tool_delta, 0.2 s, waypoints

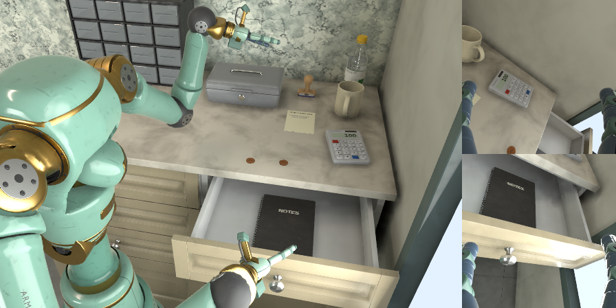R 71 589 474, 43 43 79, 85 -50 -18, 83, tips 0 -50 96, 0 49 97. L 97 358 919, 95 31 2, 16 -42 -89, 83, tips 0 50 96, 0 -49 97. Camera 1562, 0 60 80, 100 0 0

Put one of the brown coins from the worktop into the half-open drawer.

R512508493t500500500i500500500 L500500500
